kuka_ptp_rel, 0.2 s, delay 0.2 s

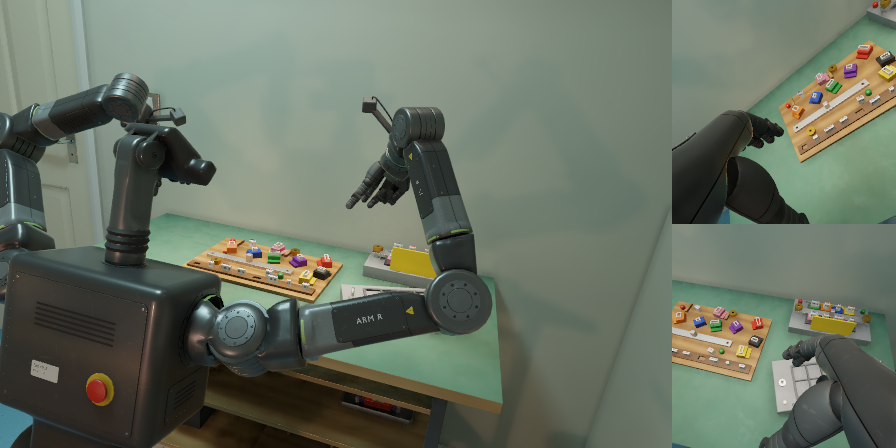R joints 145 70 -73 96 -66 102 -121, 421 -310 327, -10 53 -84, 98 -11 -18, 96, tips 15 -12 123, 24 105 124, 6 106 125, -10 40 66, -21 39 60. L joints 154 40 -78 113 106 -104 76, 387 124 302, 0 0 -100, -100 0 0, 96, tips 15 12 123, 21 -106 124, 4 -106 125, -13 -107 122, -28 -104 102. Torso joints 118. Base. Camera -458 -499 598, 91 25 -34, 29 -95 9

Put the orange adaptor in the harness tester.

R: PTP_REL {A1 -2.57, A2 -0.07, A3 0.07, A4 0.76, A5 6.49, A6 -5.04, A7 11.73}
